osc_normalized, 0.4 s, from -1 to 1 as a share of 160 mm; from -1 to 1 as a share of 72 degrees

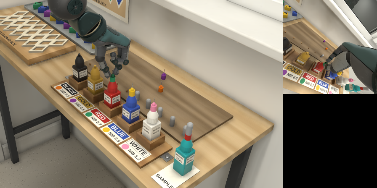R 573 30 131, 0 0 -100, 100 3 0, 2, tips 15 34 124, 17 57 125, 6 44 67. Camera 206 -633 606, 46 67 -58, 84 -53 6

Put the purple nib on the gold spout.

[-0.003, 0.001, 0.122, 0.000, 0.000, 0.000, 0.79, 0.000, -0.012, 0.000, -0.011, 0.039, 0.006, 0.000, -0.013, 0.034]
